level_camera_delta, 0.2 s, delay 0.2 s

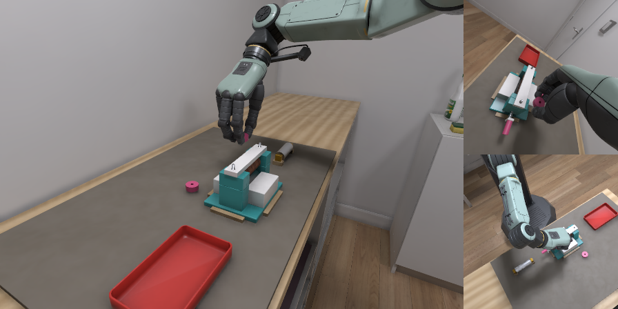R 30 204 574, 1 100 0, -63 0 -77, 21, tips 19 36 148, 31 76 150, 8 76 150, -13 52 68. Camera 334, 1 41 91, 100 -2 0

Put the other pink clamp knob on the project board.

R453550518501575500485t500512496i499495498m500493497r500500500
